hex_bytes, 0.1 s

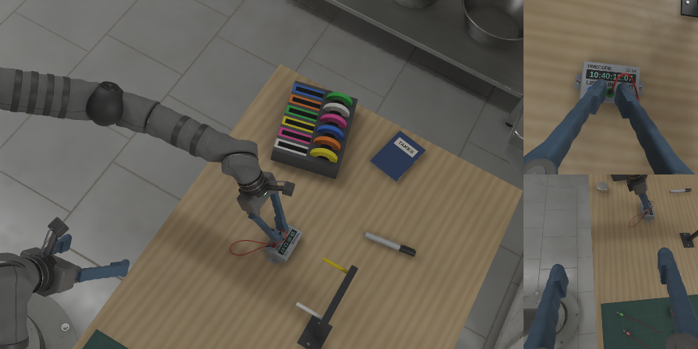R -157 1416 636, 49 69 54, 85 -25 -46, 124. L 246 1702 854, 47 84 -29, -53 0 -84, 13. Camera 2615, 10 86 51, 99 -12 0

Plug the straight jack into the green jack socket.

80080080080080080000081A80074B800800800DCE
